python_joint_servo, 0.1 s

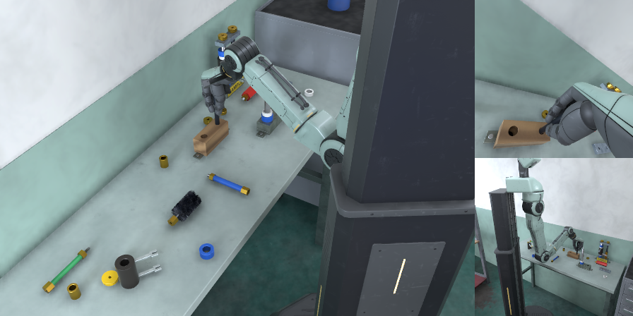R joints -47 4 114 -11 -82 16, 444 358 108, 1 0 -100, 88 48 1, 2, tips 20 46 148, 31 65 150, 8 68 149, -13 50 71. Torso joints 696. Base. Camera -737 289 952, 75 1 -66, -1 -100 -3
arm.servo_j([-0.820, 0.071, 1.996, -0.199, -1.436, 0.282])
arm.gripper.move(0.002)
arm.move_thumb(0.020, 0.046, 0.148)
arm.move_index(0.031, 0.065, 0.150)
arm.move_middle(0.008, 0.068, 0.149)
arm.move_ring(-0.013, 0.050, 0.071)
torso.move(0.696)
base.move(0.000, 0.000, 0.000)

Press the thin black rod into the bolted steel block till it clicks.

arm.servo_j([-0.819, 0.071, 1.998, -0.201, -1.436, 0.281])
arm.gripper.move(0.000)
arm.move_thumb(0.021, 0.063, 0.142)
arm.move_index(0.029, 0.056, 0.147)
arm.move_middle(0.007, 0.061, 0.146)
arm.move_ring(-0.013, 0.050, 0.068)
